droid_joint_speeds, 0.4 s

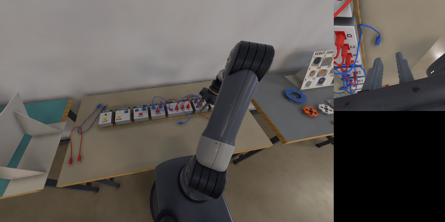R joints 31 48 80 19 81 27, 436 -144 154, -22 51 -83, -91 -40 0, 26. Torso joints 574. Base. Head -10 54. Camera 13 140 770, 58 -10 -81, -18 -98 0

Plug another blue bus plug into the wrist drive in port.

[0.21, 0.29, 0.05, 0.44, 0.02, 0.05, 0.77, 0.000, 0.000, 0.000, 0.000, 0.00, 0.00]
